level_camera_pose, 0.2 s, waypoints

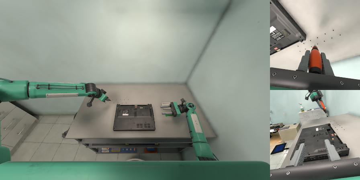R 226 640 390, -99 12 -1, -1 0 100, 50. L -239 595 473, 20 90 39, -78 -10 62, 26. Base. Head 0 46. Camera 759, 0 72 69, 100 0 0
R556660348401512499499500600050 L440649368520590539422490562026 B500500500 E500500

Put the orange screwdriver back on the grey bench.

R552659348401516499499500600050 L451647363538588528416520551000
